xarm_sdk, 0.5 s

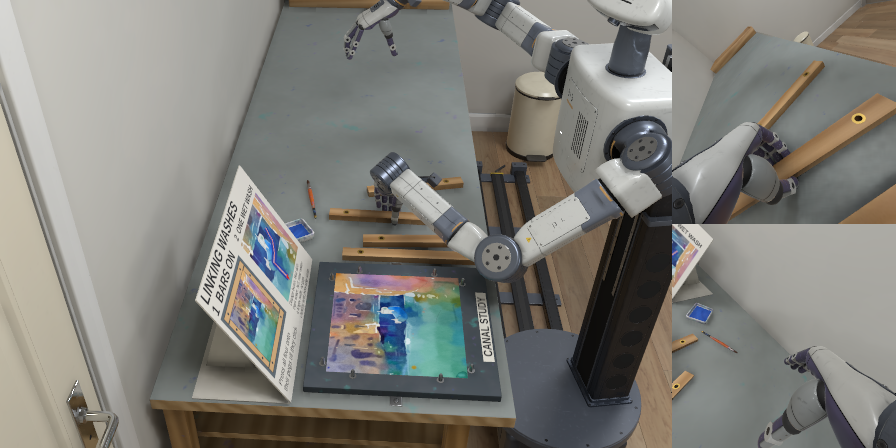R 519 -422 1140, 0 0 -100, 100 0 0, 96, tips 15 -12 123, 21 106 124, 4 106 125, -13 107 122, -28 104 102. L 496 -121 836, 1 1 -100, 21 98 1, 28, tips 15 -26 125, 21 -68 126, 4 -69 125, -13 -68 122, -28 -68 109. Base. Camera 787 1311 1934, -8 -79 -61, -99 10 -1
right.set_servo_cartesian([518.6, -421.9, 1140.0, -180.0, 0.0, 90.0])
right.set_gripper_position(850)
right.move_thumb(15.0, -12.0, 123.1)
right.move_index(21.1, 105.6, 124.2)
right.move_middle(4.0, 106.3, 125.3)
right.move_ring(-12.5, 106.7, 121.6)
right.move_little(-28.1, 104.4, 102.2)
left.set_servo_cartesian([495.9, -121.3, 836.5, 179.5, 0.2, 167.7])
left.set_gripper_position(248)
left.move_thumb(15.2, -25.6, 124.9)
left.move_index(21.0, -67.8, 125.8)
left.move_middle(4.2, -69.5, 125.4)
left.move_ring(-12.5, -67.5, 122.0)
left.move_little(-27.7, -68.0, 109.1)
base.move(0.0, 0.0, 0.0)

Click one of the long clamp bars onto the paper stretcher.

right.set_servo_cartesian([518.7, -421.9, 1140.0, -179.9, 0.0, 90.0])
right.move_thumb(14.9, -12.0, 123.1)
left.set_servo_cartesian([497.2, -118.8, 868.3, 179.5, 0.2, 168.5])
left.set_gripper_position(96)
left.move_thumb(16.2, -40.7, 120.8)
left.move_index(21.0, -60.3, 123.4)
left.move_middle(4.2, -64.9, 124.3)
left.move_ring(-12.5, -65.5, 121.0)
left.move_little(-27.7, -65.2, 109.1)
base.move(0.0, 0.1, 0.0)
